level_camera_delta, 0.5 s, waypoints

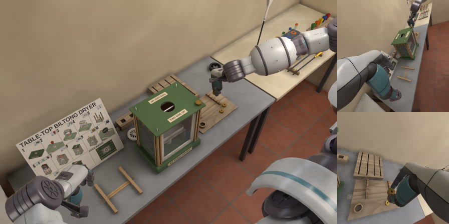R 243 1050 1071, 1 100 0, -18 0 98, 9, tips 22 36 153, 23 77 155, 9 55 79. L -253 802 372, 0 100 0, -8 0 -100, 77, tips 21 -9 154, 30 -106 155, 6 -107 154. Base. Camera 1241, 0 75 66, 100 0 0

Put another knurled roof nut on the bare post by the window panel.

R450384447500494499491t500509498i501491498m500500500 L500500500t500500500i500500500m500500500 B500500500
